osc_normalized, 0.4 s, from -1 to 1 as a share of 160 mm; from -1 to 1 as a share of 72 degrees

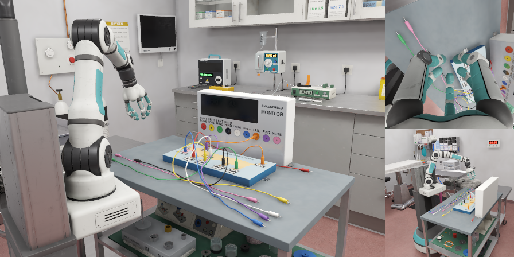R 470 421 211, 31 7 -95, 43 -90 8, 34, tips 0 -25 147, 24 -7 147, 15 20 147, -14 20 147, -24 -7 147. Base. Camera -259 -909 537, 59 77 -26, 79 -61 -2

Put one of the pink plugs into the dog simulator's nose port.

[-0.365, 0.322, -0.454, 0.028, 0.172, -0.148, 0.57, 0.000, 0.000, 0.000, 0.000, 0.000, 0.000, 0.000, 0.000, 0.000, 0.000, 0.000, 0.000, 0.000, 0.000, 0.000, 0.000, 0.000, 0.000]
